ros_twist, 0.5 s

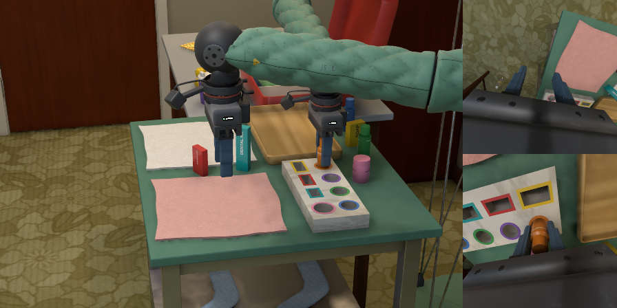R 559 150 54, 0 0 -100, 0 -100 0, 29. L 835 454 213, 0 0 -100, 0 -100 0, 50. Camera 1027 1652 805, -15 -89 -43, -98 17 -1

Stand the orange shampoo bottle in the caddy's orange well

right_twist: {linear: {x: 0.000, y: 0.001, z: -0.002}, angular: {x: 0.00, y: 0.00, z: 0.00}}
right_gripper: {position: 0.040}
left_twist: {linear: {x: 0.000, y: 0.000, z: 0.000}, angular: {x: 0.00, y: 0.00, z: 0.00}}
left_gripper: {position: 0.050}
